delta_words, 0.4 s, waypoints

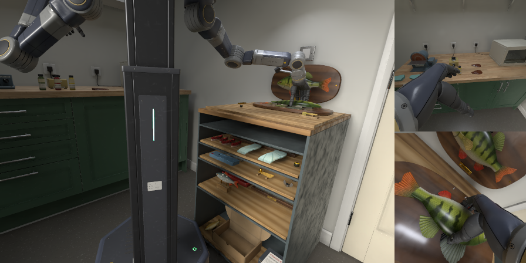R 536 101 1041, 0 100 0, 71 0 71, 90, tips 16 -5 125, 21 100 126, 4 99 125, -13 97 122, -27 95 107. L -598 -199 1025, 23 76 60, 80 21 -56, 96, tips 15 12 123, 21 -106 124, 4 -106 125, -13 -107 122, -28 -104 102. Base. Camera 1010, 1 26 97, 100 -4 0

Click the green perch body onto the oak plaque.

R down 1 tipaway 0 open 6t500492498i500506498m500507500r500508500l499509496 L right 1 away 1 tipaway 0 B500500500
